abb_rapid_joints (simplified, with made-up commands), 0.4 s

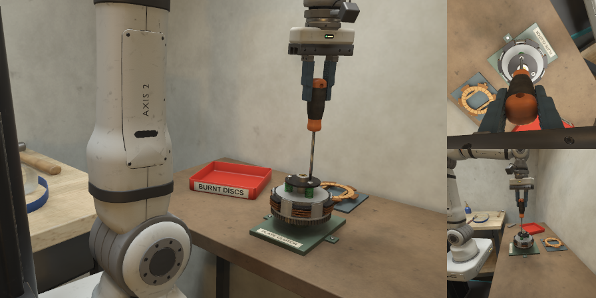R joints -1 -4 99 1 85 112, 443 8 296, 1 2 -100, -93 36 0, 31. Torso joints 392. Camera -158 -445 384, 61 75 -26, 78 -63 2
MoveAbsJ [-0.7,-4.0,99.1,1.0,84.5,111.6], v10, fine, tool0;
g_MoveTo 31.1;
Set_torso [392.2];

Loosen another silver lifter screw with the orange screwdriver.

MoveAbsJ [-0.5,-3.9,100.2,1.2,83.8,80.7], v20, fine, tool0;
g_MoveTo 0.2;
